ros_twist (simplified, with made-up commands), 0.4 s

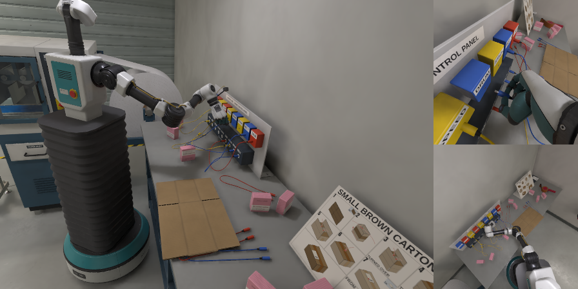R 361 -669 199, 37 -23 -90, -74 -66 -13, 0, tips 19 36 105, 19 57 107, 7 43 65, -10 40 58, -21 38 54. Base. Camera -931 -1008 764, 85 25 -47, 33 -94 9

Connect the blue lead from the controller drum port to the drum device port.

twist: {linear: {x: 0.018, y: -0.009, z: -0.010}, angular: {x: 0.32, y: -0.14, z: -0.23}}
gripper: {position: 0.000}
thumb: {thumb_x: 0.000, thumb_y: 0.000, thumb_z: 0.000}
index: {index_x: 0.000, index_y: 0.000, index_z: 0.000}
middle: {middle_x: 0.000, middle_y: 0.000, middle_z: 0.000}
ring: {ring_x: 0.000, ring_y: 0.000, ring_z: 0.000}
little: {little_x: 0.000, little_y: 0.000, little_z: 0.000}
cmd_vel: {linear: {x: 0.000, y: 0.000}, angular: {z: 0.000}}
